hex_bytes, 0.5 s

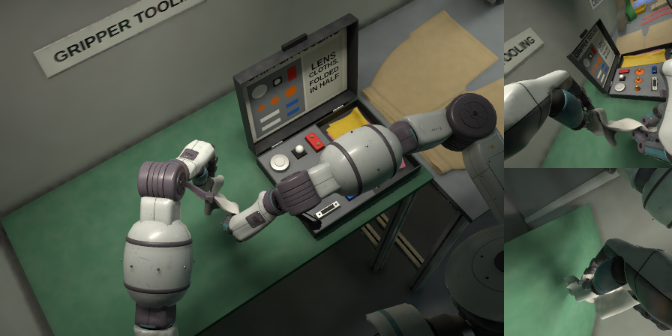R -89 1324 595, -30 81 50, -79 8 -61, 0, tips 21 49 154, 30 64 155, 6 61 155. L -166 1222 671, 5 99 9, -27 10 -96, 0, tips 22 -51 151, 31 -67 154, 6 -65 152. Base. Camera 1490, -4 87 49, 100 4 0

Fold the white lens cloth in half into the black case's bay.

8317B87207E2A778ABFFF80080080080080080080080080081E75C8D978D80AA70FFF800800800800800800800800800800800800
